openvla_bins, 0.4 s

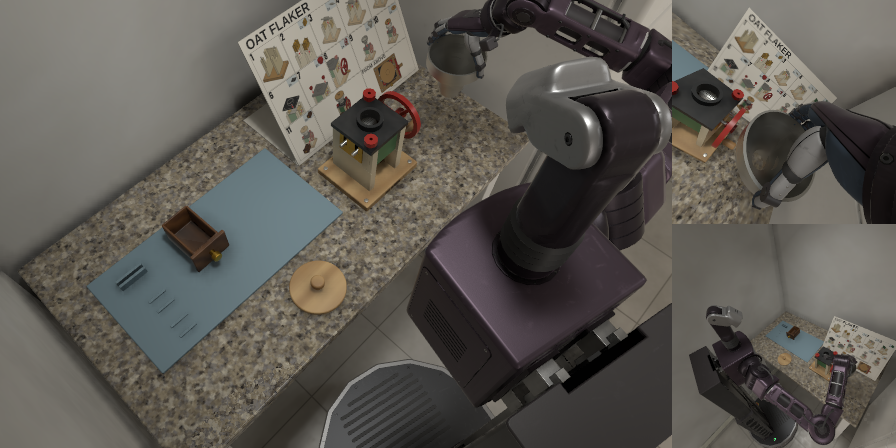R 223 -310 1011, -1 50 87, -68 -64 36, 81, tips 13 -19 99, 18 98 99, 3 97 102, -10 94 100, -24 89 85. Base. Camera 1001, 0 -50 -87

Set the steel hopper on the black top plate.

70 141 108 128 100 81 255 128 128 128 128 128 128 128 128 128 128 128 128 128 128 128 128 128 128
